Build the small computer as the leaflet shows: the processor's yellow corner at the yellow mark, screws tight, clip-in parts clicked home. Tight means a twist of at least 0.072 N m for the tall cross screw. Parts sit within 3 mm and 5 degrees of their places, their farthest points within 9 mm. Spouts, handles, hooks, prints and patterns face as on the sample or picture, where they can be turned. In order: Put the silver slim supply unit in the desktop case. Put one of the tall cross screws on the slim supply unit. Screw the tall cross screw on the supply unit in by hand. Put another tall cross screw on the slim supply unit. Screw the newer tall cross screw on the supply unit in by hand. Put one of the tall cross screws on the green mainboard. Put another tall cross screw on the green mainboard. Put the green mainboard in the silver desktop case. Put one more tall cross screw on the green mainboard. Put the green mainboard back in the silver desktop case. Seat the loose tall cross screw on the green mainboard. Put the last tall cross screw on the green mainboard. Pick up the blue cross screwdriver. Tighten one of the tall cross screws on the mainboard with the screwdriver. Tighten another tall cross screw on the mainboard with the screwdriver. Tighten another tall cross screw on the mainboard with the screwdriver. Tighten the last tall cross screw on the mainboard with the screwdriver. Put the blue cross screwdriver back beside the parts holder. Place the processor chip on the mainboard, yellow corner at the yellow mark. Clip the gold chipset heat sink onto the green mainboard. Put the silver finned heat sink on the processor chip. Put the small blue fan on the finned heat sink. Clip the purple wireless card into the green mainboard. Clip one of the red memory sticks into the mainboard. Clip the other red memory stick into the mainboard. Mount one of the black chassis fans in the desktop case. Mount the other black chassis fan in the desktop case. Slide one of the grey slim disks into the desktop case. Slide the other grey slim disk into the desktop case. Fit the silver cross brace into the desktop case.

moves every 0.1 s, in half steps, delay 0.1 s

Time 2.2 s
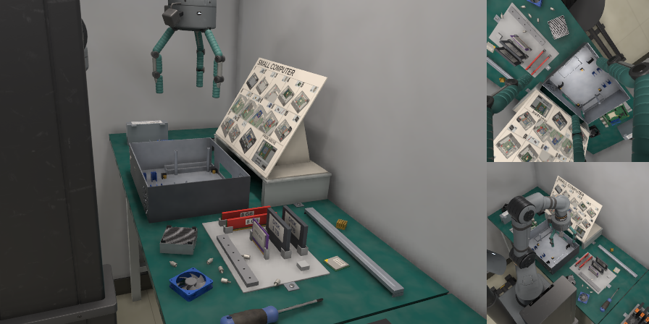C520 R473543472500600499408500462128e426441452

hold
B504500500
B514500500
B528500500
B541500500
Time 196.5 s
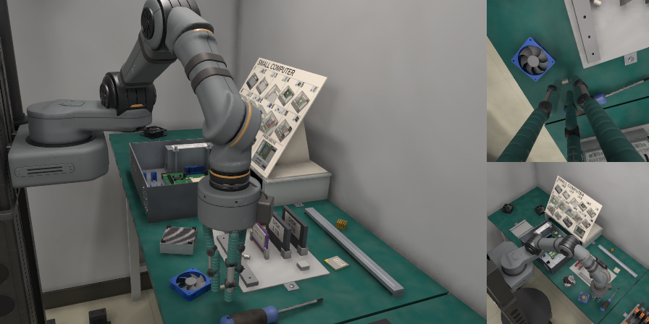C520 R499612394501600500569499572023e470506433

R499530503
R499530503
R500520500498500501500
hold
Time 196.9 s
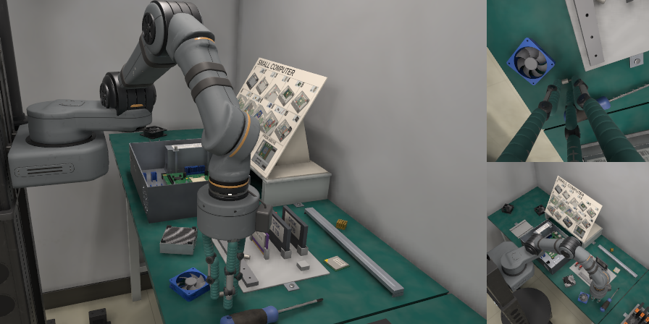C520 R499616395500600501570499572023e470508432

R500502500
hold
hold
R500502500
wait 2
R500502500500500500510
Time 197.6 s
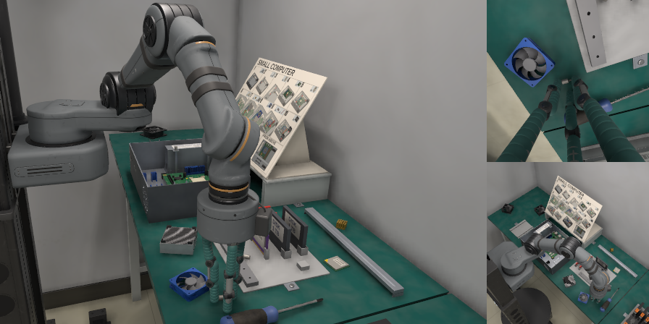C520 R499618395500600500570500572023e471509432

R500502500500500500508
hold
hold
hold
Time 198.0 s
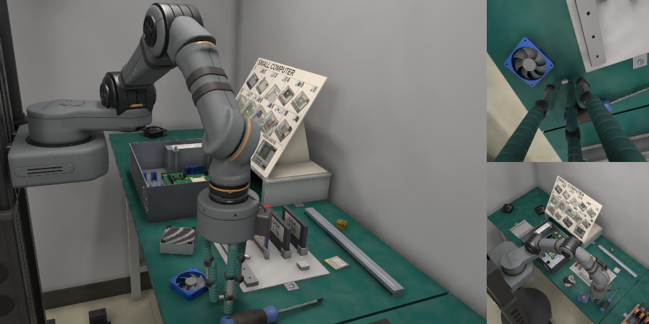C520 R499618395500600500570500572031e471509432

R500502500
R500494500
R500480500
R500468500
R500464500
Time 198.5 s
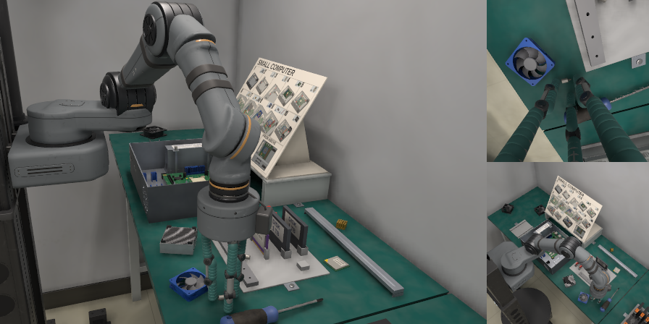C520 R499616395500600500570500572032e470508433

R500472500
hold
hold
hold
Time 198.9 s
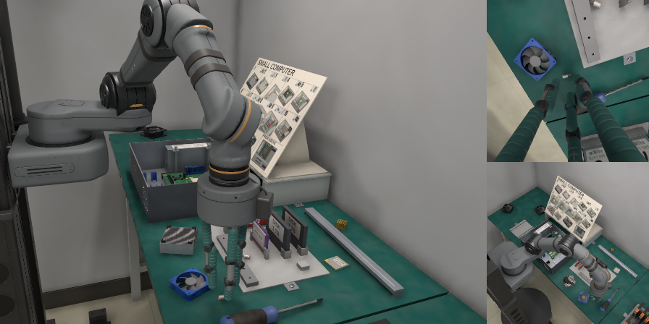C520 R499610395500600500570500572032e469505434

R500500500500512500487
R498498501500528500500
R496500501500546500500
R494500502502560499500
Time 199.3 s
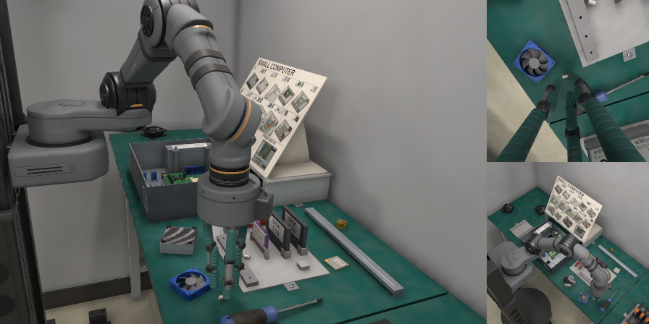C520 R499610395500600500576500565023e469505434

R494500502502570499500
R494498502501574502500
R495500504501576502500e496508512
R495500504500578500500
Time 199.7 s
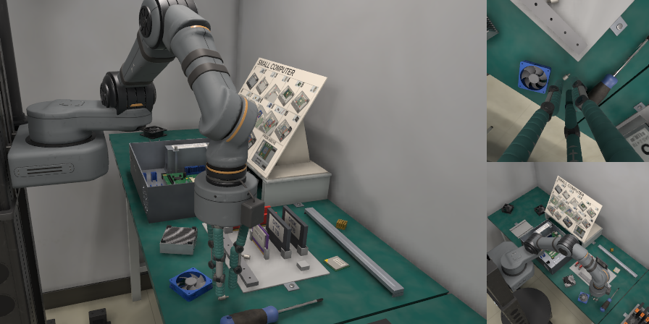C520 R498610395500600500598500521019e469505435

R493500503500578500500
R493500503500578500500
R494500502501572502500
R494500502501564502500
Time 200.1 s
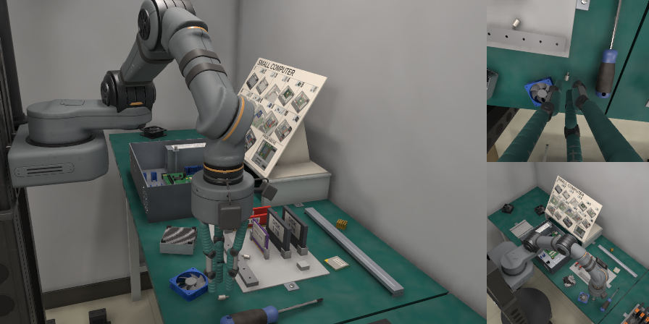C520 R496610396500600500593500464019e467506437

R496500501500548500500
R498500501500532500500
R500498500500516500500
R500500500
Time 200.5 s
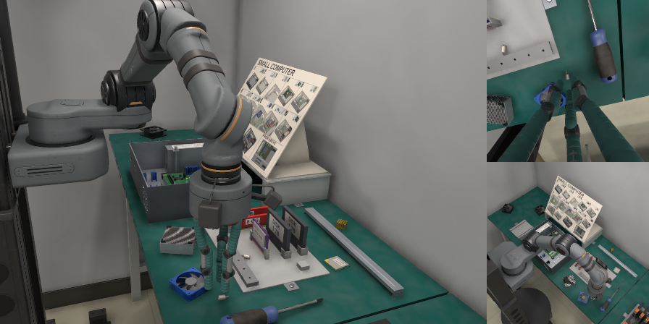C520 R496610396500600501574501433019e467507437

hold
hold
R498514501
R498528501
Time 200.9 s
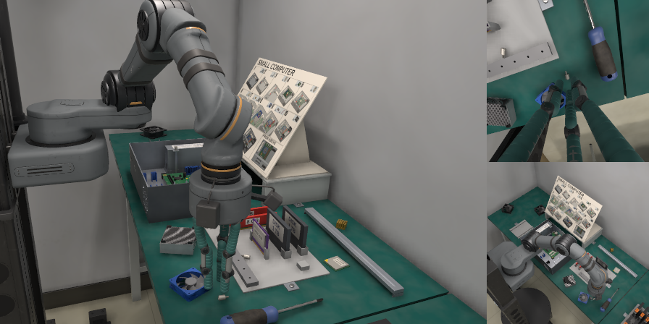C520 R496610396500600500572500431019e467507437

R498536501
R500532500
R500524500
R500516500497500499500
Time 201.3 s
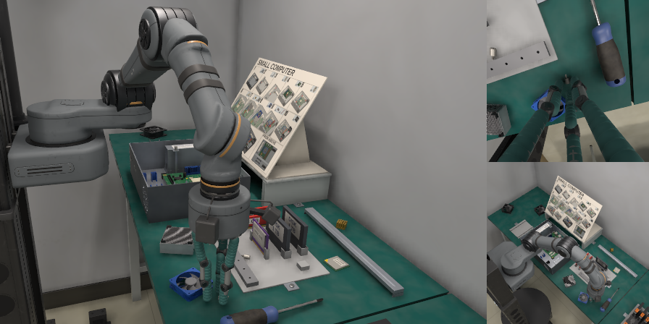C520 R495617397500600501573501431019e468510436

hold
hold
hold
R500504500502500499491
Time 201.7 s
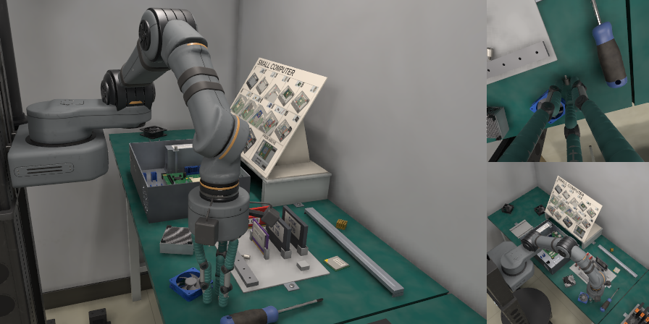C520 R495618396500600499573500431018e468511436

R500502500
hold
R503500501500500500500
hold
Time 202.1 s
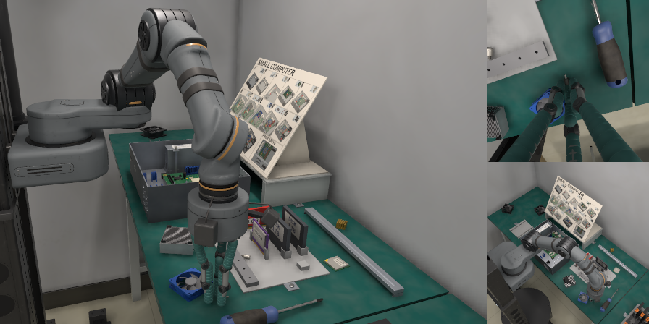C520 R495618396500600500572500431012e468511436

hold
hold
R500484500
R500470504497494499500
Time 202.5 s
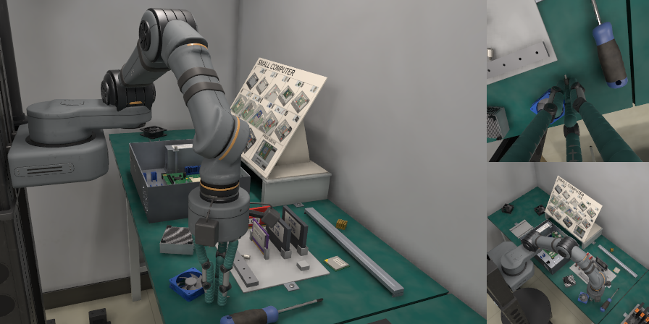C520 R495618397500600500572500431012e468511436

R497462519493482499500
R494462539488468498500
R492464566483454496500
R488468589478442498500
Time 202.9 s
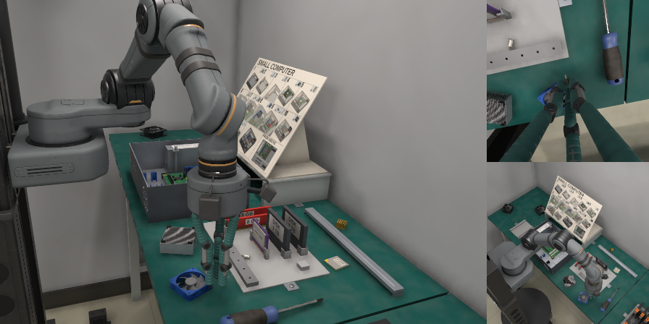C520 R495610402503600494583494445012e465504443

R485470601475436502500
R486472605474434504500
R487474607473434507500
R487474607471436509500
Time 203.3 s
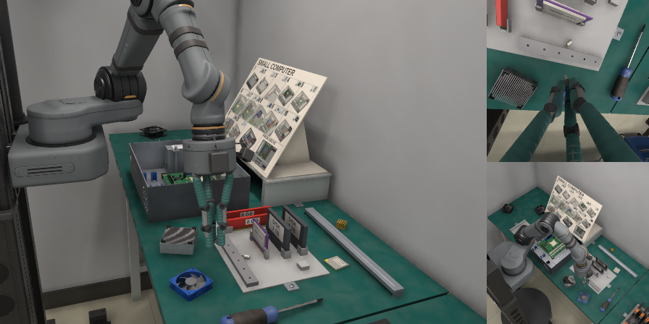C520 R492604424510597478599488491012e456493467

R485472607470438512500
R485474607469438515500
R486474609467438520500
R487474607465440520500
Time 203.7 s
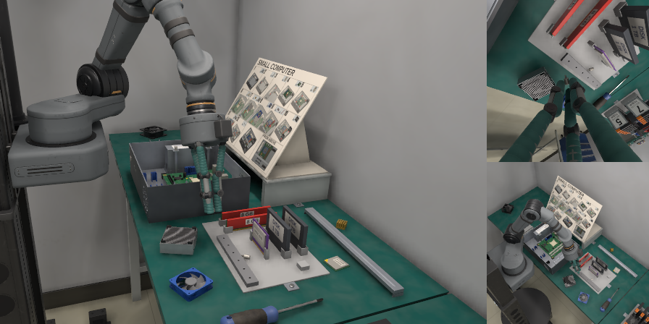C520 R488598447516591462592499539012e444487491

R489476597467446520500
R491478584471454520500
R493484563479466517500
R496490543486478512500
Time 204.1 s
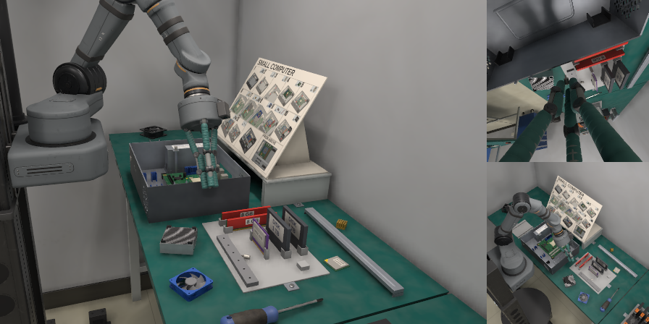C520 R486593466521583449570523567012e433487507

R497496520
hold
R500502500500500500500
hold
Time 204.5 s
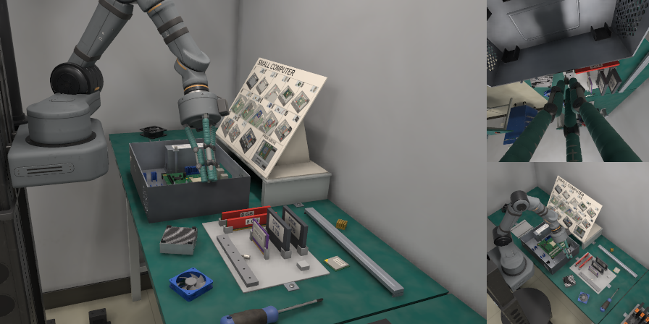C520 R485592470522582447565529571012e432486511

R500500500
R500500500
R500506504
R498510512503498501500
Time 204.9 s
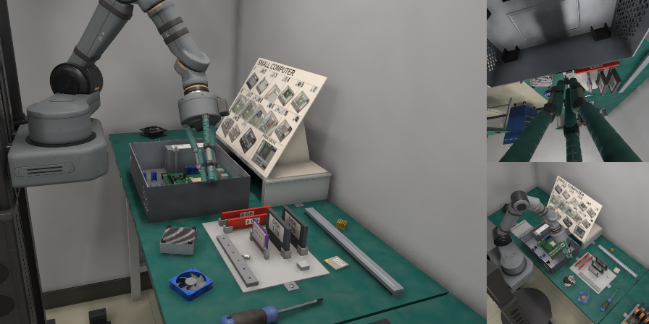C520 R485592470522582447565529571012e432487512

R497506514
R496498512505498502500
R495496509516500509500
R495496509529500512500
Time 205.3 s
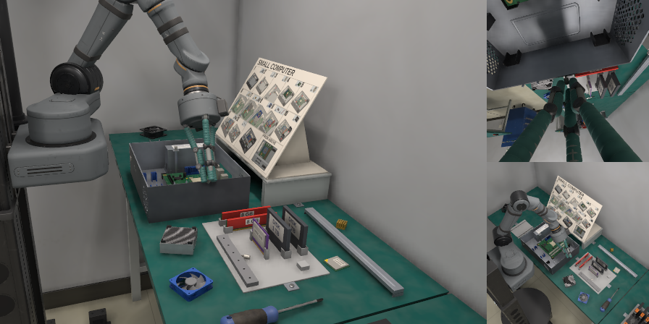C520 R484593473521584450563528572012e431486512

R499498507539500517500
R500496506545500516500
R502498506540500514500
R502498506530500510500
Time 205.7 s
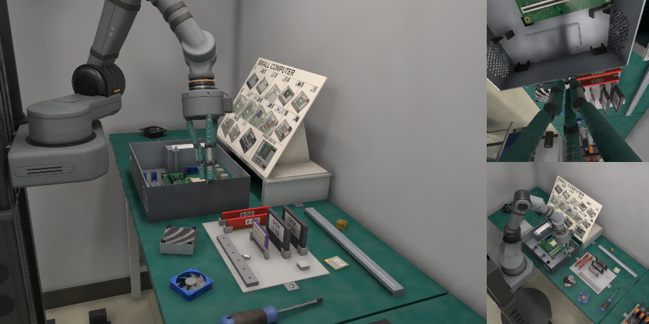C520 R484592474510596474561514578012e435481506

R500500504516500507500
hold
R497500503
hold
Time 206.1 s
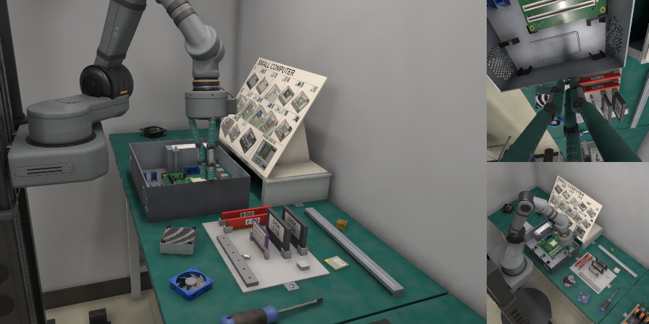C520 R484592474506599484561509579012e438480501

R498498501502500499500
R501492497
R502482495
R497476499
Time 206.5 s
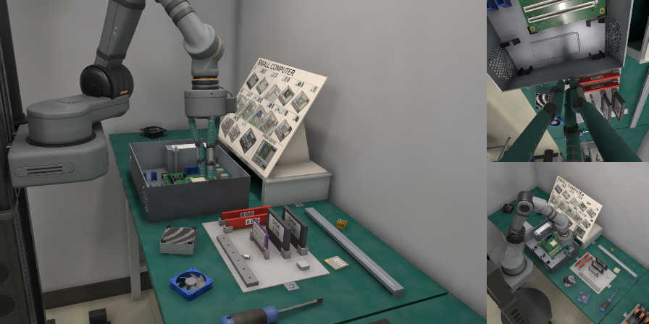C520 R484591474507599485561508579012e437480501

R486476508503500501500
R467492524505500502500
R449516540509500505500
R433540553511500506500
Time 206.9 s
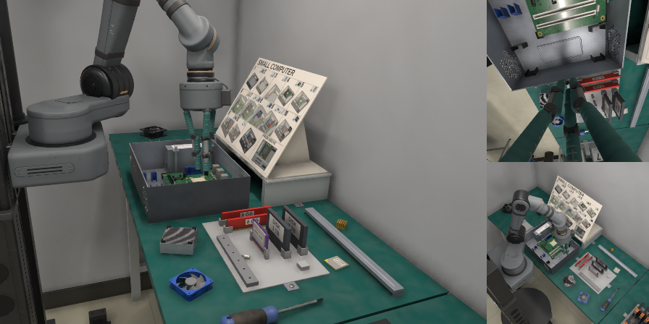C520 R479588477506599487561507579012e433478503

R426554558513502506500
R434562550513502506500
R448566538513500506500e508522488
R470560523510500504500e517528484
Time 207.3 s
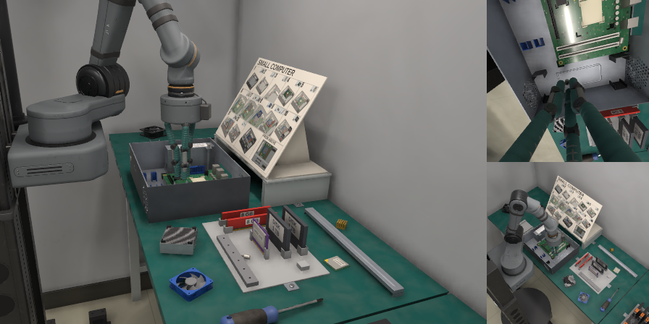C520 R465600488501600496561502579012e430478504

R482550509e522526485
R495530504e512516493
hold
R498498501500500500500
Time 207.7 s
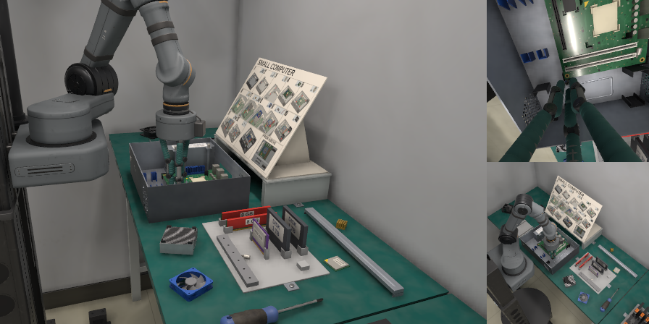C520 R462609491500600500561500579012e434484501

hold
R502500499
R503508501
R502516506
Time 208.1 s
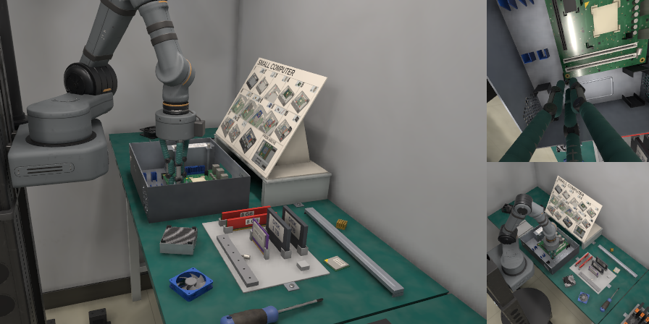C520 R461608491500600500561500579012e434484501

R500518506
R499512503
R500504500500502500500
R500502500
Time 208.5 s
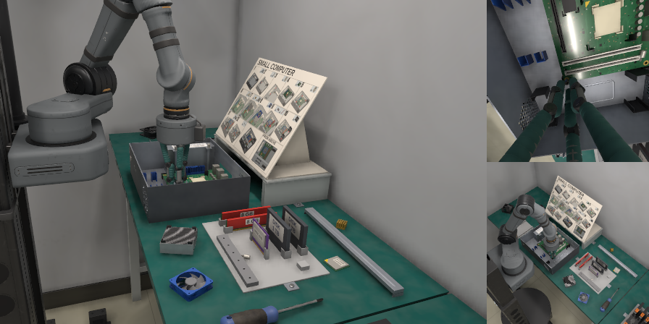C520 R462611492500600500561500579012e436485501

hold
hold
hold
R500502500
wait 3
R501500497
hold
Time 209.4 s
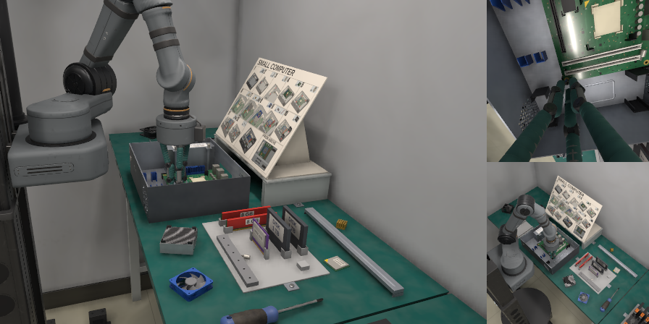C520 R462612492500600500561500579012e437486501

R502500495
hold
R500502496
hold
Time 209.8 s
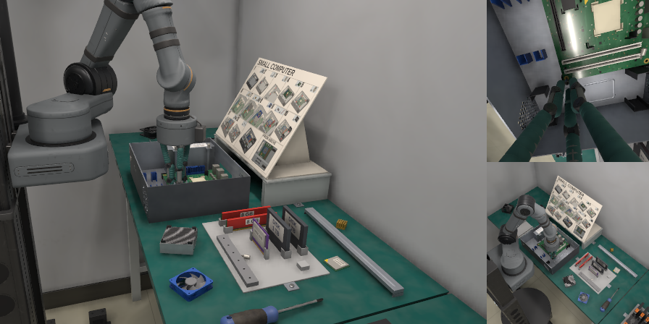C520 R462612491500600500561500579012e437486500

R500502500
R500504504
R499504507
hold
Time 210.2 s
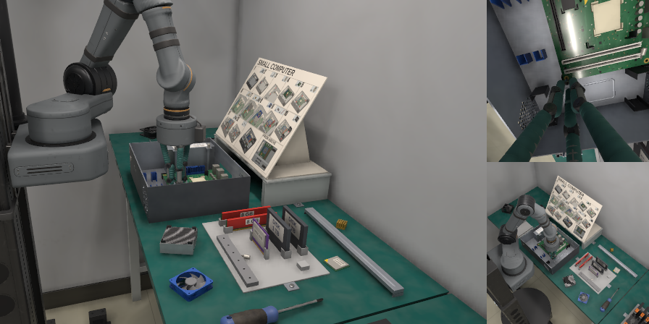C520 R462612491500600500562500579012e437486500

hold
hold
R499500503
R499498503
